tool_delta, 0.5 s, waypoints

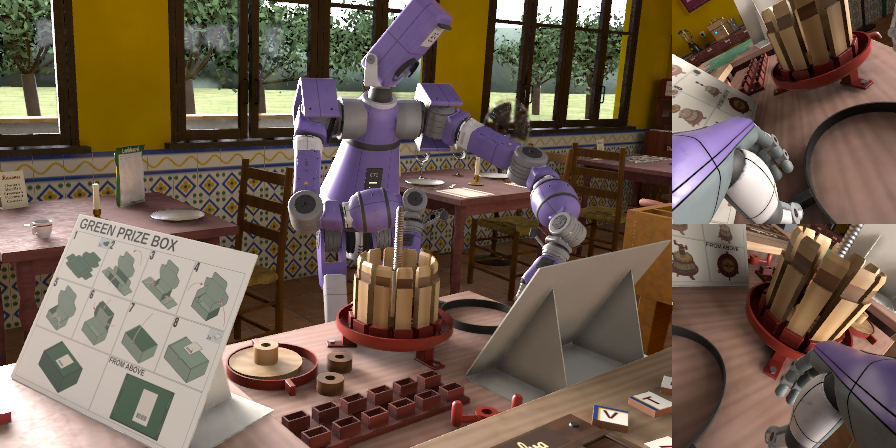R 223 541 1699, 16 99 4, -40 10 -91, 34, tips 15 23 124, 24 71 125, 6 71 125, -10 41 66. L 484 556 1582, -11 99 9, 63 0 77, 35, tips 15 -22 124, 24 -71 125, 6 -72 126, -10 -40 66. Base. Camera 616, 1 22 98, 100 -3 0

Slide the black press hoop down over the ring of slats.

R548440525500504529499t500499500i500500501m500501501r500500499 L500500500500500499499t500500500i500500500m500500500r500500500 B500500500
